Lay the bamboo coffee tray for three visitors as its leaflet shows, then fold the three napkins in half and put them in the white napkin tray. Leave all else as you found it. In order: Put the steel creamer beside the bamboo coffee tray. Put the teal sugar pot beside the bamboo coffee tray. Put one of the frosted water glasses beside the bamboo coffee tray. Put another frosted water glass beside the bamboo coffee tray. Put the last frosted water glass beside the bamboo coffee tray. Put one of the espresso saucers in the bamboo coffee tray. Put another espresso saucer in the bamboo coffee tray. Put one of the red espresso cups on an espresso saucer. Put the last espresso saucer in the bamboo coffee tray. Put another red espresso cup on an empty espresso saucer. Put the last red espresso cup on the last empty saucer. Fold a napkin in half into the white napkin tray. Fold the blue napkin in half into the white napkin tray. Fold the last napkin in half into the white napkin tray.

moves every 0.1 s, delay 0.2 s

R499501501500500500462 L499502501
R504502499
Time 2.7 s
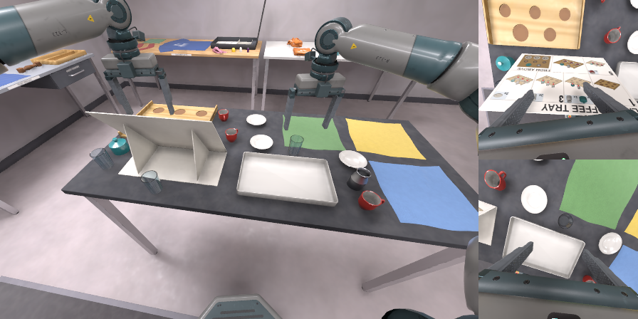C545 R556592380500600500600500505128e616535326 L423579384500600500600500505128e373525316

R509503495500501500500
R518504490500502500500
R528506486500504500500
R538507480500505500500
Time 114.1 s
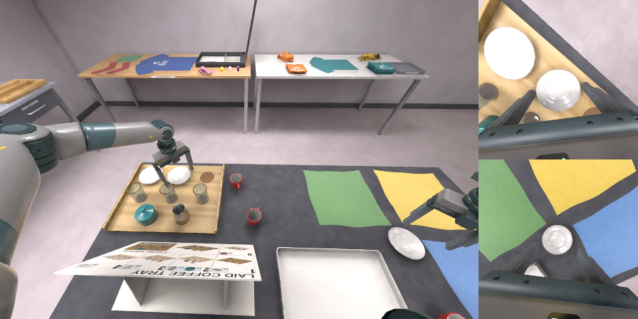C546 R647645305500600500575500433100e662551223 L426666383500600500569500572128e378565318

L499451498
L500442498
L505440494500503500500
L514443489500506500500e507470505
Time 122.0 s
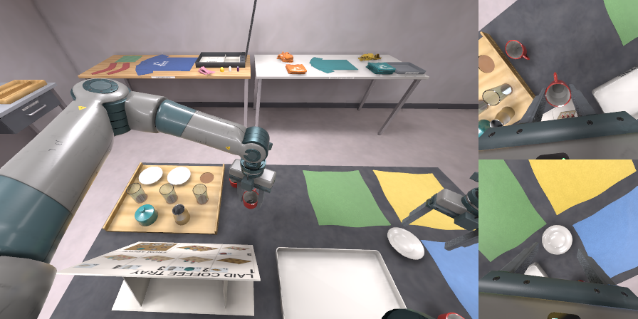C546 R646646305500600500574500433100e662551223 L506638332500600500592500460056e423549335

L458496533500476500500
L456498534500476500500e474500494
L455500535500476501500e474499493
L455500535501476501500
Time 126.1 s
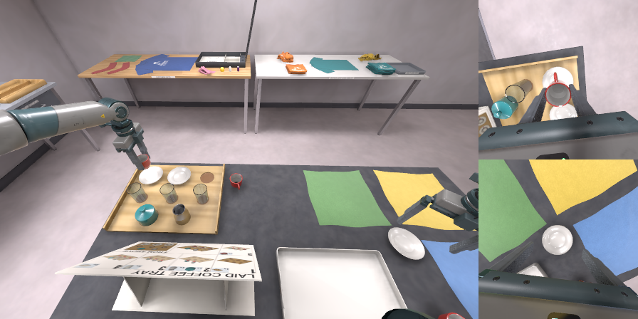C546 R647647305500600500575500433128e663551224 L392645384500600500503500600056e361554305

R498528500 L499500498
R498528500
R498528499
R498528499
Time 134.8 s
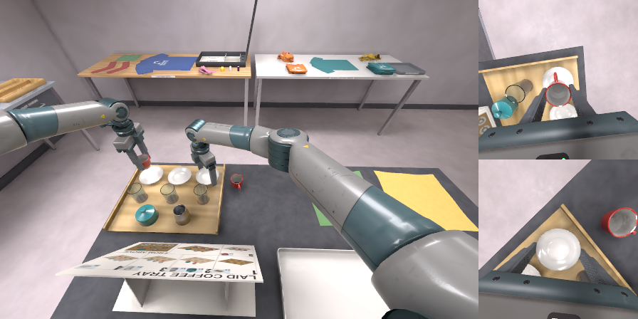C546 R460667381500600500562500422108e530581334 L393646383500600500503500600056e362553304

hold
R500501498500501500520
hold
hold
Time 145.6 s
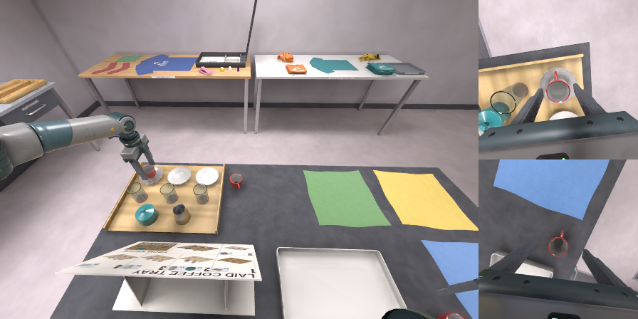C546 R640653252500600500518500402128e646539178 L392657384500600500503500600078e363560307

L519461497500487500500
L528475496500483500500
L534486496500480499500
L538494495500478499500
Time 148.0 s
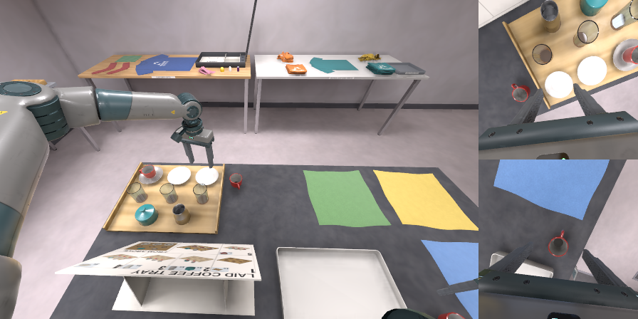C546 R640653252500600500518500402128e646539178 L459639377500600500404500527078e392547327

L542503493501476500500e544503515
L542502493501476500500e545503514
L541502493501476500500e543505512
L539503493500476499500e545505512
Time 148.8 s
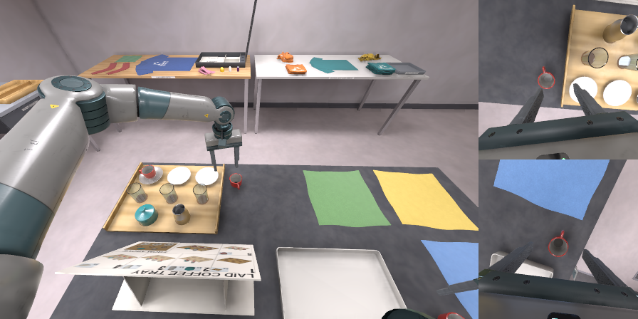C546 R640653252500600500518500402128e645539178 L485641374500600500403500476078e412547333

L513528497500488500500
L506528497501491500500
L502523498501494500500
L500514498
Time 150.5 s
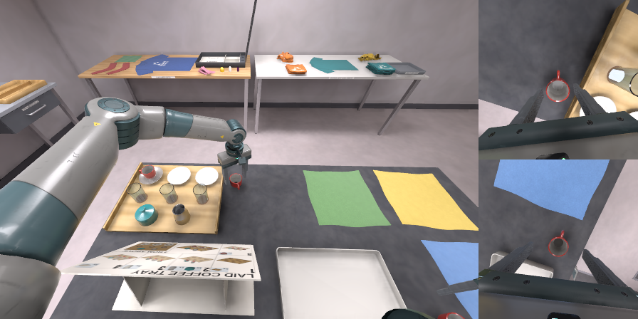C546 R640653252500600500518500402128e645539178 L493662374500600500412500453078e422560335

hold
L499502499
hold
hold
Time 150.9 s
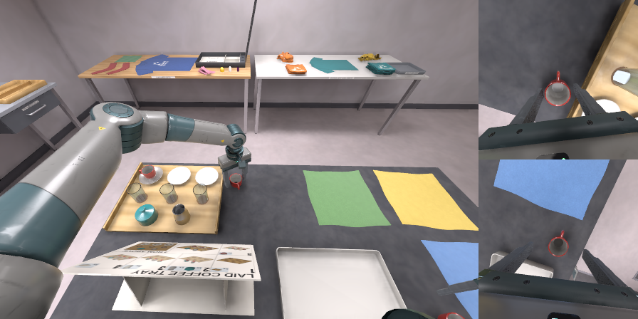C546 R640653252500600500518500402128e645539178 L493666374500600500412500453078e423563335

L498500499500499500495
hold
L499500499500500500495
L499500498
L499500498500500499495
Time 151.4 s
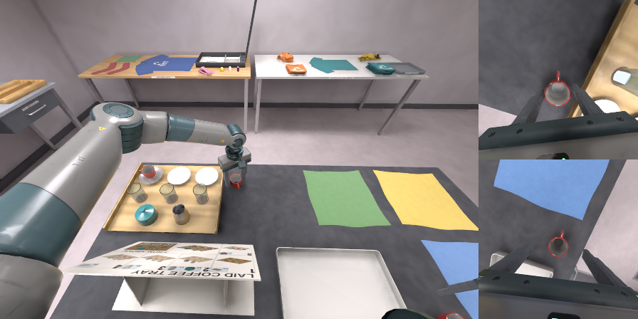C546 R640653252500600500518500402128e645539178 L493666374500600500412500453073e423563335

hold
L499500499500500500495
L499500499500500500500
L499500499500500500495
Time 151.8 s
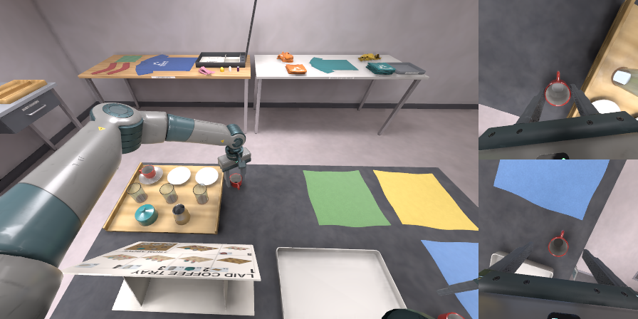C546 R640653252500600500518500402128e645539178 L493666374500600500412500453063e423563335

hold
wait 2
L499500498500500500495
hold
hold
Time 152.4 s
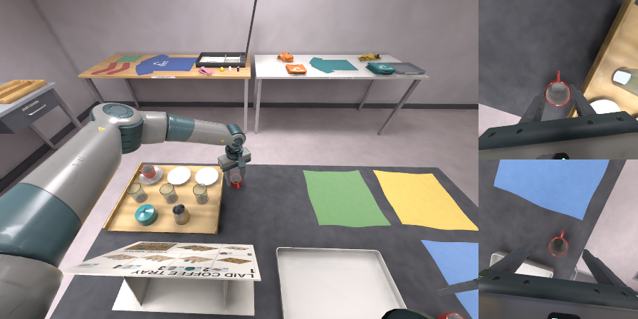C546 R640653252500600500518500402128e645539178 L493666374500600500412500453057e423563335

L499493498
L499485498500501500500
L498472499501502500500
L497463499500503500500
L493455500500504500500
L489452500500506500500
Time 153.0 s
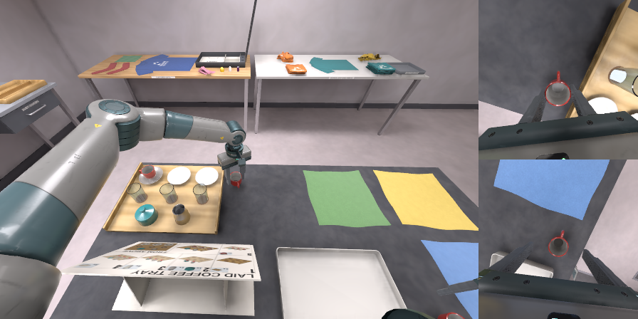C546 R640653252500600500518500402128e645539178 L493661374500600500411500454057e422561335

L484460502500511500500
L480471502500517500500
L477483502500521500500
L474490503500523500500
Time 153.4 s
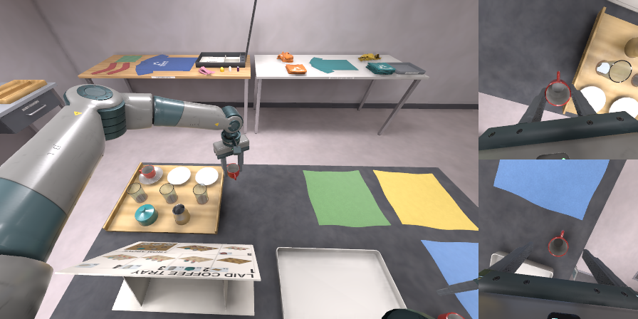C546 R640653252500600500518500402128e645539178 L490648374500600500408500461057e418552335

L472495504500524500500
L470497504500524500500
L469498504500524500500e489500497
L468499504500524500500
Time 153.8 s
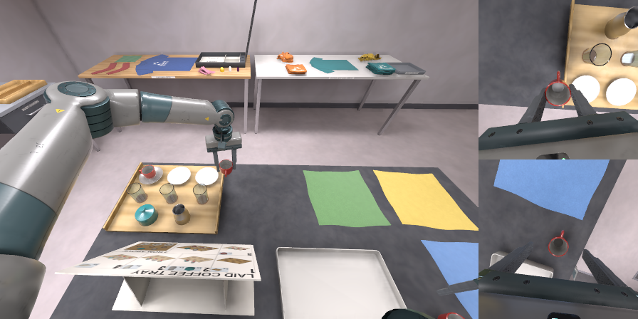C546 R640653252500600500518500402128e645539178 L483644376500600500401500485057e411550333

L468499504500524500500
L467499504500523500500
L468499504500523500500
L467499504500523500500
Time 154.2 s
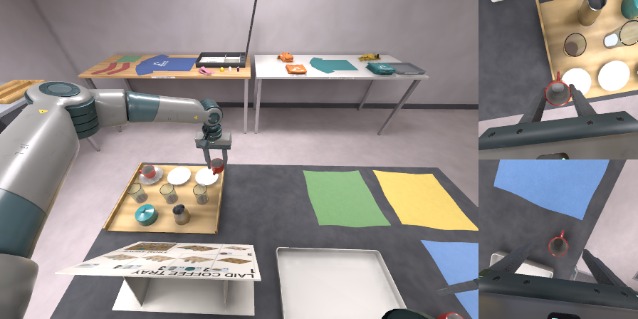C546 R640653252500600500518500402128e645539178 L473644377500600500401500511057e404549331

L468500503500524500500
L467500503500524500500
L467500503500524500500
L467500503500524500500
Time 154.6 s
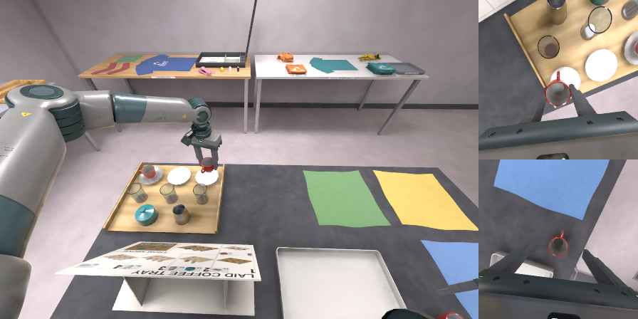C546 R640653252500600500518500402128e646539178 L464644379500600500406500535057e397550329

L466501503501524500500
L466501503501524500500
L466501502500524500500
L466501502500524500500
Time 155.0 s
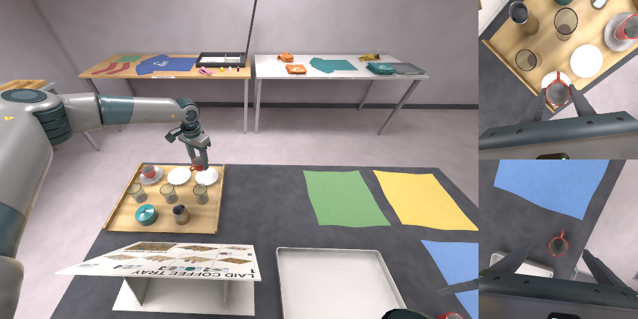C546 R640653252500600500518500402128e646539178 L454644380500600500419500558057e391551326

L466501502500524500500
L466502502500524500500
L466502502500524501500
L466502501500524501500
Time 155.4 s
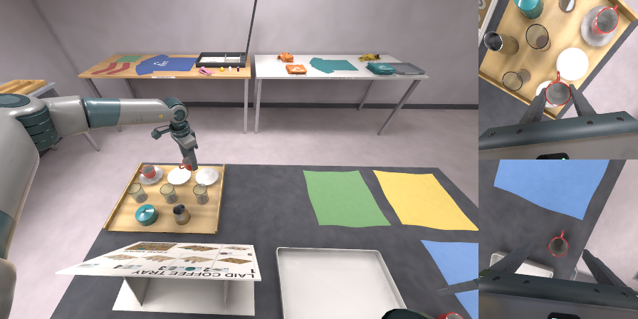C546 R640653252500600500518500402128e646539178 L443645382500600500436500577057e384551323

L468503501500524500500
L470506501500523500500
L472513501500522500500
L475521501500519500500e502512501
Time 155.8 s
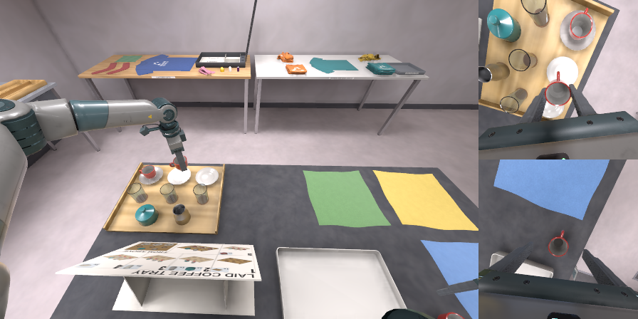C546 R640653252500600500518500402128e646539178 L433645382500600500459500591057e379552320

L482528500500515500500
L489532500501511500500
L495530499501508500500
L498525498
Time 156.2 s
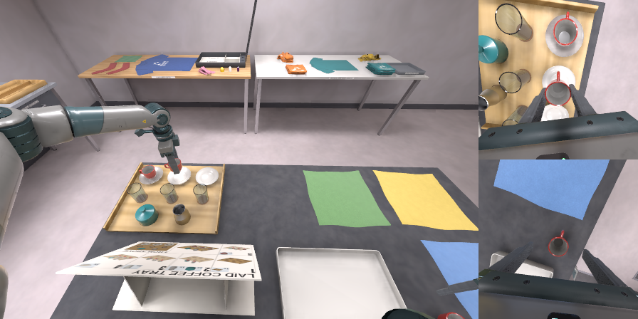C546 R640653252500600500518500402128e646539178 L427652383500600499477501597057e376555318

L499515499501503500500
hold
hold
hold
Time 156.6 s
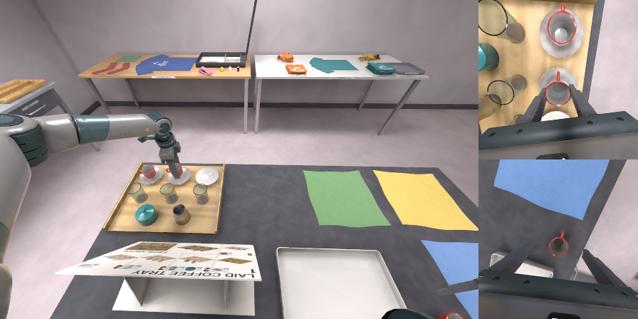C546 R640653252500600500518500402128e646539178 L426659383500600500483500599057e376560318

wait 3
L499499499
hold
hold
L499502499
L499506499
L499508499
L499509499
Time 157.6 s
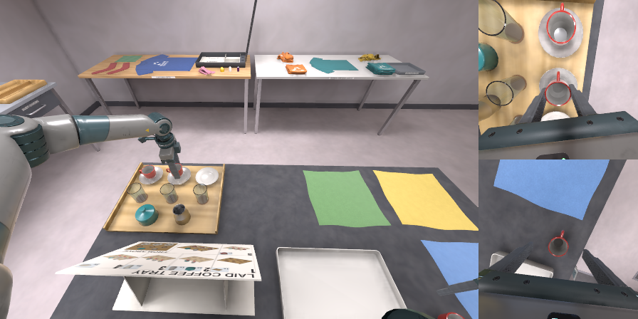C546 R640653252500600500518500402128e646539178 L426659383500600500483500599057e376560318

L499508499
L499507499
hold
hold
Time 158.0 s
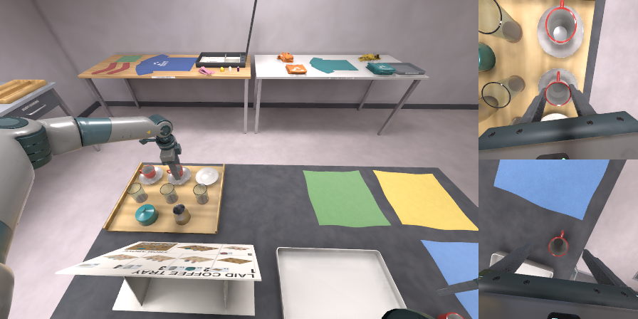C546 R640653252500600500518500402128e646539178 L426662384500600500483500599057e377562318

hold
hold
L499500498500500500525
hold
hold
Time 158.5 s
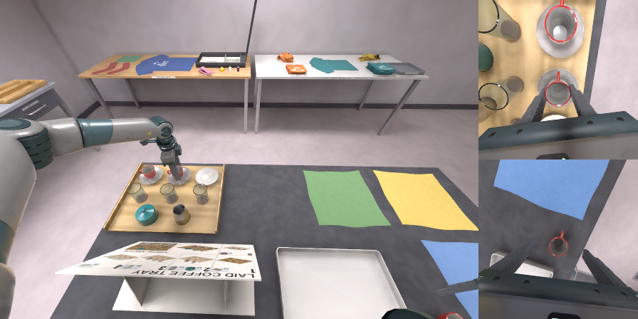C546 R640653252500600500518500402128e646539178 L426663384500600500483500599057e377562318

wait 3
L499494499
L499486499
L500474499
L499465498
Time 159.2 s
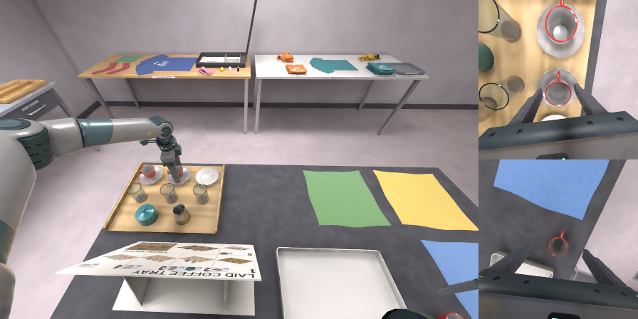C546 R640653252500600500518500402128e646539178 L426663383500600500483500599082e377562318

L498454498
L495447497
L486444495499502500500e496471497
L475446492499503500500e489472491
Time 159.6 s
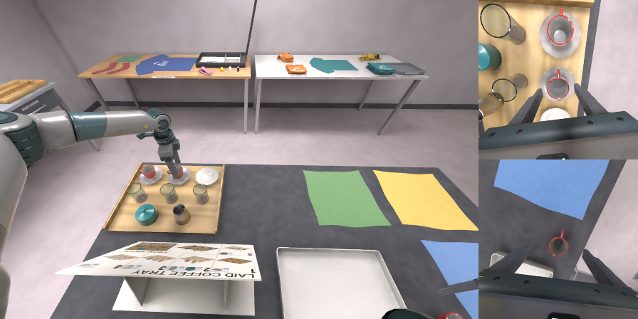C546 R640653252500600500518500402128e646539178 L426653383500600501483499599082e375557317

L460455487499505500500e481476484
L449466484500507500500
L441475481500508500500
L438481481500509500500
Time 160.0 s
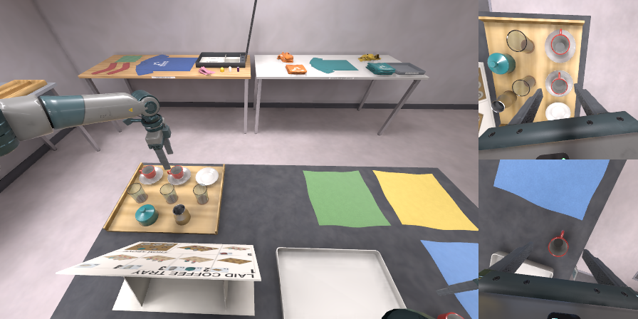C546 R640654252500600500518500402128e646539178 L420637382500600500486500599082e369548313

L440484481500508500500
L443486482500508500500
L450488484499507500500
L457489486499506500500
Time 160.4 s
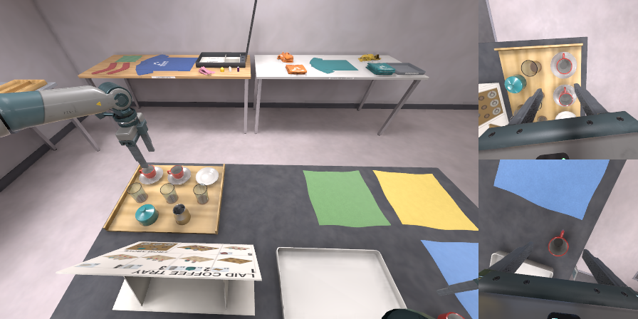C546 R640653252500600500518500402128e646539178 L402629377500600501495499600082e358545302

L467492489
L476495492500503500500
L485497495
Le505496506
